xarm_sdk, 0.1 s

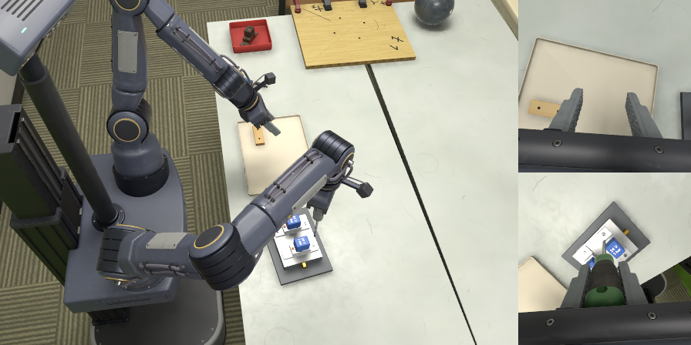R 520 -139 243, 0 0 -100, -51 -86 0, 32. L 458 207 166, 54 1 -84, 14 -99 8, 51. Base. Camera 301 -703 1220, 7 57 -82, 99 -13 0
right.set_servo_cartesian([520.0, -139.0, 242.6, -180.0, 0.3, -30.8])
right.set_gripper_position(248)
left.set_servo_cartesian([457.6, 206.8, 165.9, 174.7, -32.4, 10.6])
left.set_gripper_position(391)
base.move(0.0, 0.0, 0.0)

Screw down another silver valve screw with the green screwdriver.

right.set_servo_cartesian([522.0, -139.3, 234.8, -179.9, -0.1, -16.8])
right.set_gripper_position(7)
left.set_servo_cartesian([457.7, 206.5, 165.8, 174.7, -32.4, 10.6])
base.move(0.0, 0.1, 0.0)
